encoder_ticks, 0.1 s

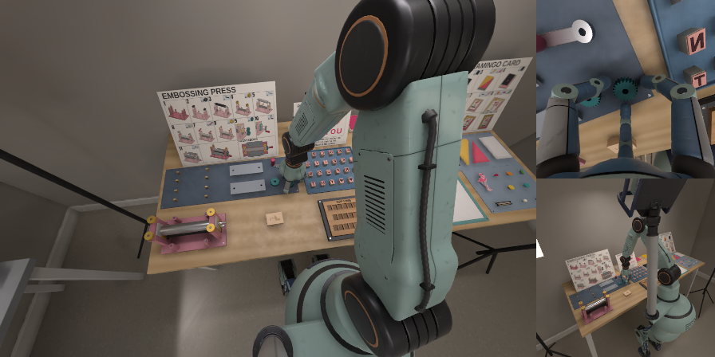R joints -10 29 124 -5 20 162, 370 67 19, -1 -1 -100, -85 -53 1, 48, tips 0 -32 146, 28 16 147, -28 16 146. Torso joints 267. Base. Camera 37 201 694, 47 -7 -88, -14 -99 0
1938,2376,3456,1991,2274,3893,48,0,-32,146,28,16,147,-28,16,146,267,0,0,2048

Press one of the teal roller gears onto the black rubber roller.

1938,2381,3456,1989,2268,3895,48,0,-32,146,28,16,147,-28,16,146,267,0,0,2048
